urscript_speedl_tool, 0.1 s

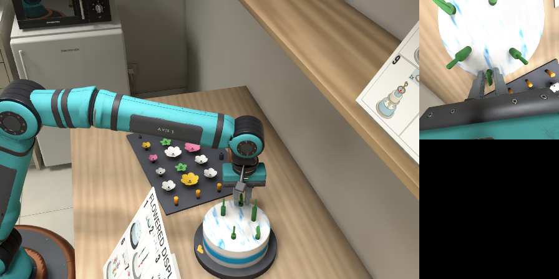R 100 869 855, 0 100 2, -100 0 -5, 19. Camera 982, 1 61 79, 100 -1 0

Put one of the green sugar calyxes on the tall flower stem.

speedl(in_tool([-0.017, 0.008, -0.192, 0.00, 0.00, 0.00]), a=5)
rq_move(210)
